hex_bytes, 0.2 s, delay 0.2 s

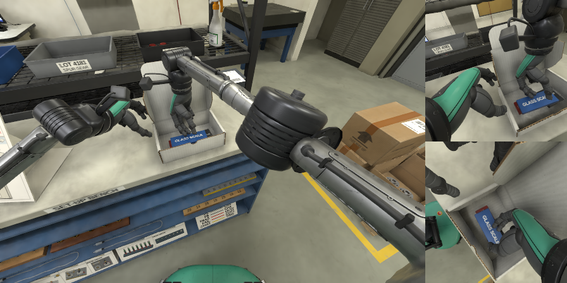R -78 388 404, 43 78 -46, -57 63 53, 36, tips 15 20 124, 23 72 125, 6 71 125, -10 41 66, -21 39 60. L -200 329 375, 39 87 31, 33 18 -93, 65, tips 15 -9 125, 22 -93 124, 6 -85 125, -10 -40 66, -21 -39 60. Base. Head 0 42. Camera 643, 0 74 68, 100 0 0

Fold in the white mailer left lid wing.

7F481D8448428117EC7118008008008008107FA80080F8088008008008008008008B57718778008008005F78008008008058117FE800800800800800800800800800800800800800800
